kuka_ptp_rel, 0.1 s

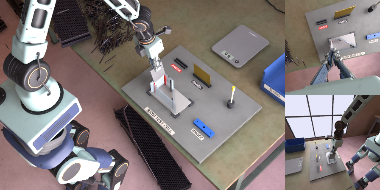R joints -1 31 -27 123 38 25 -48, 435 -163 181, 14 -3 -99, -15 -99 1, 4. Torso joints 375. Camera -216 -786 1290, 38 43 -82, 64 -76 -9

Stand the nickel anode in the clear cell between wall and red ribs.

PTP_REL {A1 -0.86, A2 1.09, A3 -0.83, A4 -1.14, A5 -0.77, A6 1.27, A7 1.38}
GRIP(0.3)
